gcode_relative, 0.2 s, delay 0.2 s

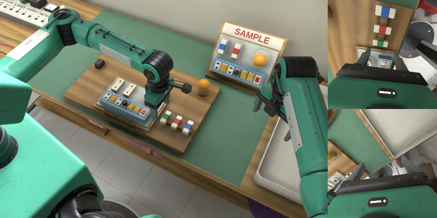R 604 -362 218, 0 1 -100, -28 -96 -1, 110. L 502 -26 107, -1 1 -100, -99 -17 0, 68. Camera 68 -448 942, 43 40 -81, 64 -77 -4

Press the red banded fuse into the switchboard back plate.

T1 G91 G1 X-0.2 Y0.2 Z0.1
T2 G91 G1 X5.6 Y-16.9 Z-11.5 A0.2 B-0.2 C-0.3 S68.3
